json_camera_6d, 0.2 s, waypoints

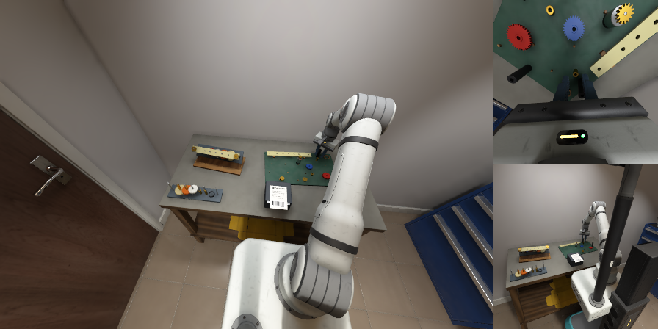R 412 -58 931, 0 63 77, -74 -52 43, 25. Base. Head 8 51. Camera 746, 0 -63 -77
{"arm": {"position": [0.412, -0.058, 0.931], "rotation": [-0.678, 0.568, -0.466, -0.735, -0.525, 0.429], "gripper": 0.025}, "base": [0.000, 0.000, 0.000], "head": [0.133, 0.885]}

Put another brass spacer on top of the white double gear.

{"arm": {"position": [0.412, -0.045, 0.947], "rotation": [-0.678, 0.568, -0.466, -0.735, -0.525, 0.429], "gripper": 0.025}, "base": [0.000, 0.000, 0.000], "head": [0.131, 0.885]}
